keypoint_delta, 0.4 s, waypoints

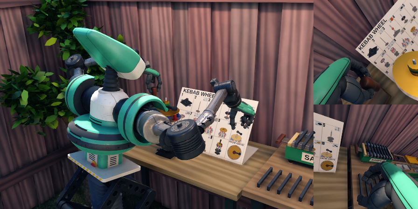R 306 586 1254, -7 99 15, 92 1 38, 34, tips 15 22 124, 24 71 126, 6 71 126, -10 40 66, -22 39 59. L -42 567 1701, 0 100 1, -82 0 -57, 26, tips 15 -26 124, 24 -67 126, 6 -68 125, -10 -42 56, -22 -42 50. Base. Camera 888, -2 36 93, 100 5 0

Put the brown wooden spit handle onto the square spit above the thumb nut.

R500500500505501502496501499t500501500r500500500l501501499 L545449420515500507490500490t502486497i500508498m500506498r500500500l500500500 B500500500
